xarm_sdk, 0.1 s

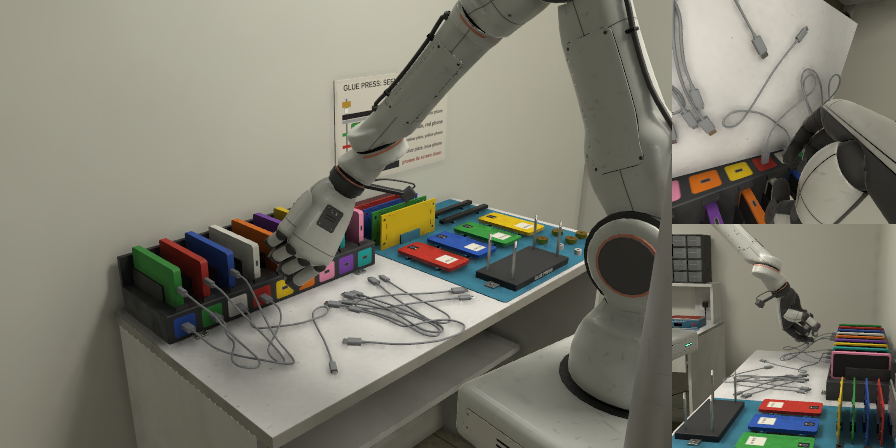R 649 164 115, 82 9 -56, -47 66 -59, 11, tips 24 44 154, 25 91 157, 9 62 105, -14 57 94, -30 56 85. Base. Camera -317 684 572, 79 -51 -34, -55 -84 -2
arm.set_servo_cartesian([648.9, 164.2, 114.6, -133.5, 35.8, -112.7])
arm.set_gripper_position(71)
arm.move_thumb(24.3, 43.5, 154.4)
arm.move_index(24.6, 90.8, 156.6)
arm.move_middle(8.6, 61.8, 105.2)
arm.move_ring(-13.9, 57.2, 93.8)
arm.move_little(-30.0, 55.6, 84.5)
base.move(0.0, 0.0, 0.0)

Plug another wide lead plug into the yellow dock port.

arm.set_servo_cartesian([646.9, 154.0, 110.8, -145.6, 39.6, -138.1])
arm.move_thumb(23.5, 43.6, 154.2)
arm.move_index(24.8, 90.3, 156.0)
arm.move_middle(8.4, 61.5, 105.0)
arm.move_ring(-13.9, 57.3, 93.2)
arm.move_little(-30.4, 55.6, 84.0)
